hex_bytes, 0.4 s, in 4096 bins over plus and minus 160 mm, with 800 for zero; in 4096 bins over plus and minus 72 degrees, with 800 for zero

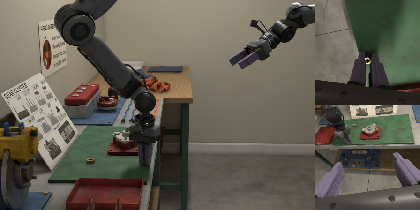R 299 237 1650, -82 55 -15, -17 2 98, 94. L -42 537 1424, 1 100 0, -91 1 41, 12. Camera 566, 0 23 97, 100 0 0

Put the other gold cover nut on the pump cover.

8008008008008008000007079535BF7FB7FC577FFF
